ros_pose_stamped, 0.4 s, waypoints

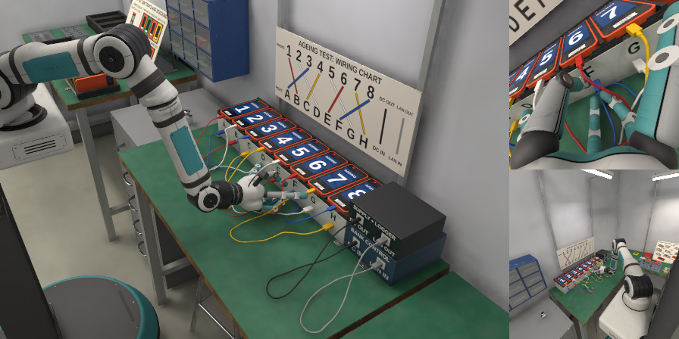R 649 -369 58, 96 -3 -29, -30 -12 -95, 26, tips 0 -20 147, 113 -36 129, 10 15 146, -13 21 151, -112 -37 129. Base. Camera 34 -1236 861, 43 71 -57, 85 -52 -1
pose: {position: {x: 0.6495, y: -0.3690, z: 0.0579}, orientation: {x: -0.594, y: 0.542, z: -0.453, w: 0.385}}
gripper: {position: 0.0259}
thumb: {thumb_x: 0.0000, thumb_y: -0.0196, thumb_z: 0.1465}
index: {index_x: 0.1127, index_y: -0.0364, index_z: 0.1293}
middle: {middle_x: 0.0105, middle_y: 0.0153, middle_z: 0.1461}
ring: {ring_x: -0.0133, ring_y: 0.0208, ring_z: 0.1509}
little: {little_x: -0.1125, little_y: -0.0370, little_z: 0.1291}
base: {forward: 0.0000, left: 0.0000, turn_left: 0.000}

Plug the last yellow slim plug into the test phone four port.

pose: {position: {x: 0.6345, y: -0.3686, z: 0.0605}, orientation: {x: -0.593, y: 0.541, z: -0.455, w: 0.386}}
gripper: {position: 0.0224}
thumb: {thumb_x: 0.0000, thumb_y: -0.0191, thumb_z: 0.1467}
index: {index_x: 0.1133, index_y: -0.0365, index_z: 0.1294}
middle: {middle_x: 0.0115, middle_y: 0.0154, middle_z: 0.1461}
ring: {ring_x: -0.0113, ring_y: 0.0158, ring_z: 0.1469}
little: {little_x: -0.1127, little_y: -0.0371, little_z: 0.1290}
base: {forward: -0.0004, left: 0.0001, turn_left: -0.001}
